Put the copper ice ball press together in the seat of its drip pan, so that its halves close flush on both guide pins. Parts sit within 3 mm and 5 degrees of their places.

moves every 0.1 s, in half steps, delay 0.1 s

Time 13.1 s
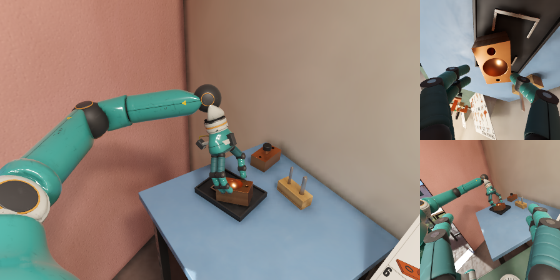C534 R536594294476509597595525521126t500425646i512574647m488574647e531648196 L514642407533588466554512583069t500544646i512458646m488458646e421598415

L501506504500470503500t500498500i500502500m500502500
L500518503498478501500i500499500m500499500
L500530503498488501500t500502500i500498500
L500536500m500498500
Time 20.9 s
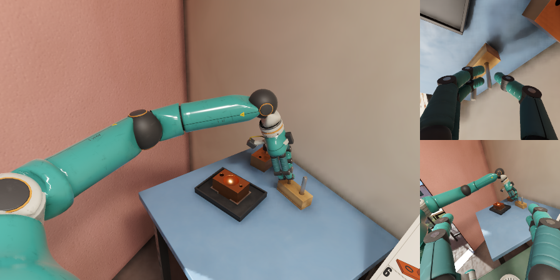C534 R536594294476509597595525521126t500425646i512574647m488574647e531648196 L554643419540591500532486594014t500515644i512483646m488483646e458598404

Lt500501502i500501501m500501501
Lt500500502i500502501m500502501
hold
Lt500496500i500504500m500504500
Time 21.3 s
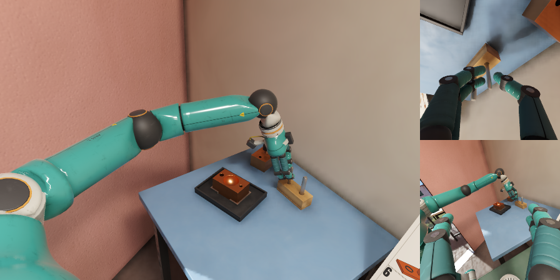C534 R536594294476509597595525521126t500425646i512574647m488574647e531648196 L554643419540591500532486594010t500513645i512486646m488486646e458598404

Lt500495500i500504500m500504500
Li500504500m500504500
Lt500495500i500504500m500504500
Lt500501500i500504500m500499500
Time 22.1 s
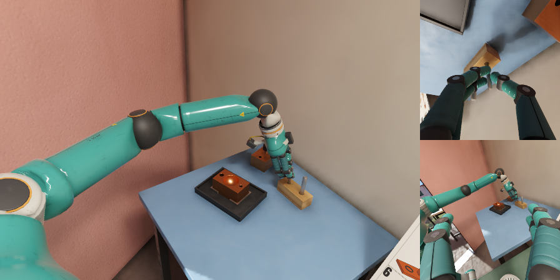C534 R536594294476509597595525521126t500425646i512574647m488574647e531648196 L554643419540591500532486594001t500508646i512493647m488489647e458598404

L500496500t500491496i500505498m500508497
L500478500
L499456498t500493497m500509497
L492438496
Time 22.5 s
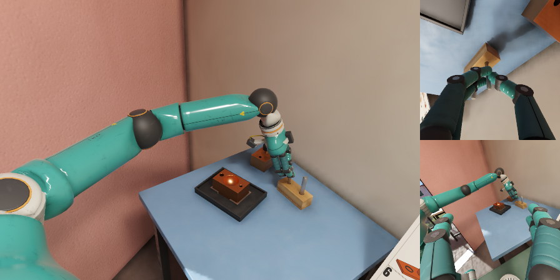C534 R536594294476509597595525521126t500425646i512574647m488574647e531648196 L554640419541591500532486594000t500505645i512496645m488489647e458596404

L482430494500498500500
L454434489500496500500
L426440481500496500500
L404456476500494500500
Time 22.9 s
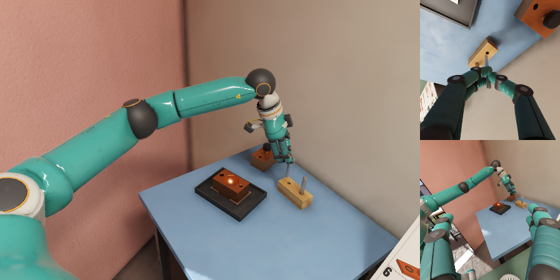C534 R536594294476509597595525521126t500425646i512574647m488574647e531648196 L547626417541591501531485594000t500505645i512496645m488489647e449590409

L394472474500494500500e398480534
L392494473498494501500m500510496e387484527
L400510474498494501500
L429526481
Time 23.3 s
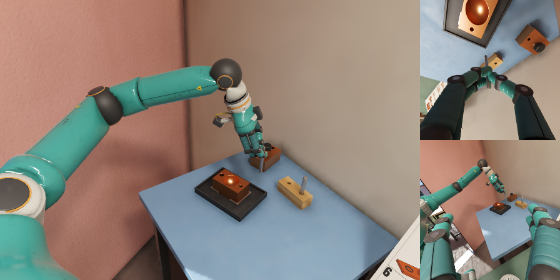C534 R536594294476509597595525521126t500425646i512574647m488574647e531648196 L525621412541591503526485595000t500505645i512496645m488489647e427587415

L463534490
L486524496
hold
hold
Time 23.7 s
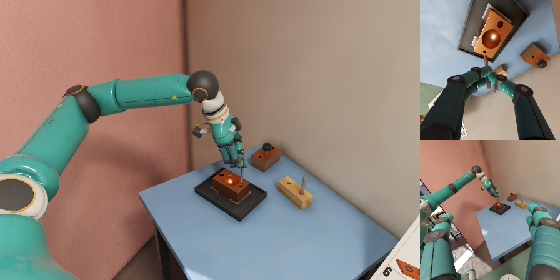C534 R536594294476509597595525521126t500425646i512574647m488574647e531648196 L518626410541591503525485596000t500505645i512496645m488489647e421588415

hold
L500510503497500500500
L500520503494500500500
L500518503
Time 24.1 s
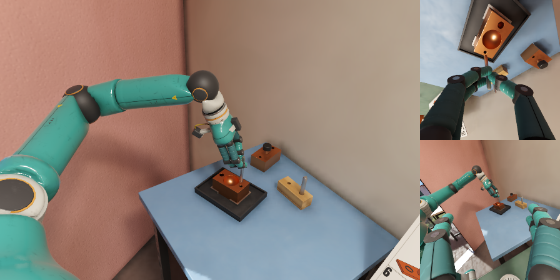C534 R536594294476509597595525521126t500425646i512574647m488574647e531648196 L518628410541591502525487596000t500505645i512496645m488489647e421589415

L500512500
L500510500
L500512500
hold
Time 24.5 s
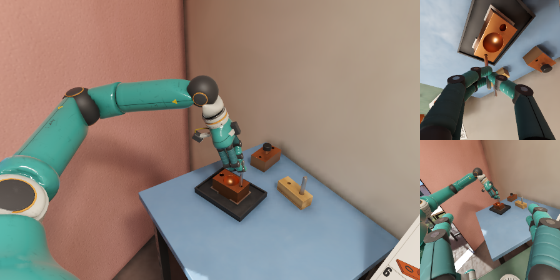C534 R536594294476509597595525521126t500425646i512574647m488574647e531648196 L518630410541591501525488596000t500505645i512496645m488489647e420590415

hold
Lt500494498m500511496
hold
L500502500
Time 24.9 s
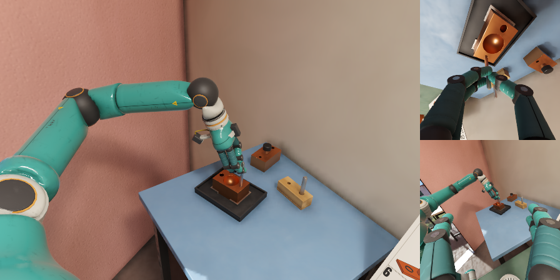C534 R536594294476509597595525521126t500425646i512574647m488574647e531648196 L518631410541591501525488596000t500506645i512496645m488489647e420590415

L500516500
L500530500
L500532500
L500524500
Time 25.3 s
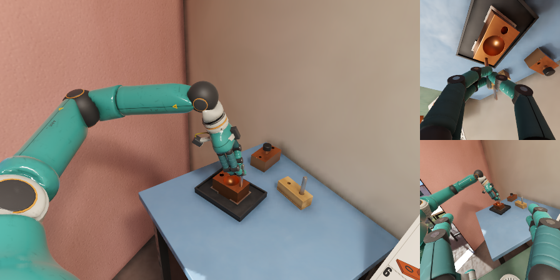C534 R536594294476509597595525521126t500425646i512574647m488574647e531648196 L518635410541591501525488596000t500506646i512496645m488489647e420591416

L499512498
hold
L500500500
hold
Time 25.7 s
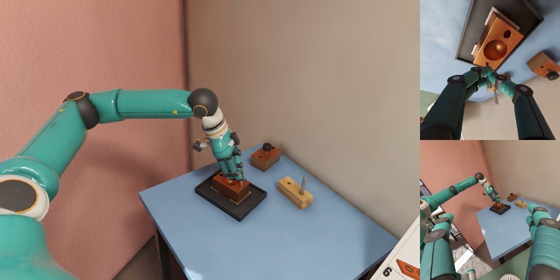C534 R536594294476509597595525521126t500425646i512574647m488574647e531648196 L518638410541591501525488596000t500506646i512496645m488489647e420592416

Lt500495498m500508497
Lt500498499i500501500m500503499
L500498500t500501500i500499500m500499500
L500496500t500502500i500498500m500498500
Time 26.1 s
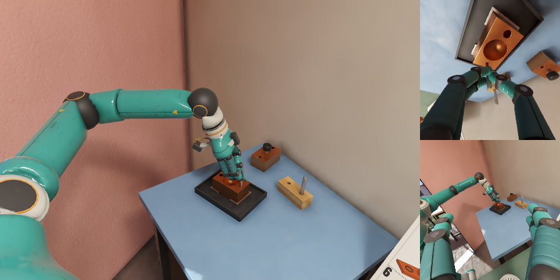C534 R536594294476509597595525521126t500425646i512574647m488574647e531648196 L518637410541591501525488596000t500507646i512496645m488488647e420592416

L500492500t500503500i500496500m500497500
L500474500t500504500i500495500m500496500
L504454499t500513500i500487501m500489499
L527444498500496500500t500517500i500483501m500487499
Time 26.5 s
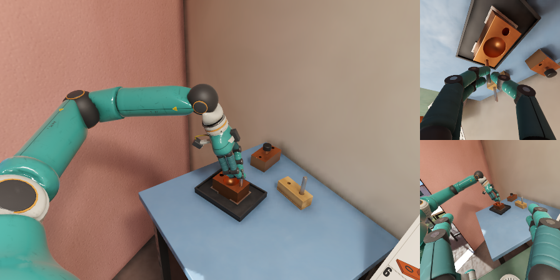C534 R536594294476509597595525521126t500425646i512574647m488574647e531648196 L518632410541591501525488596010t500513646i512490645m488483647e420590416

L557448496498492501500m500492499
L581466494498488501500
L596482496500486500500i500496500
L601496496500486500500
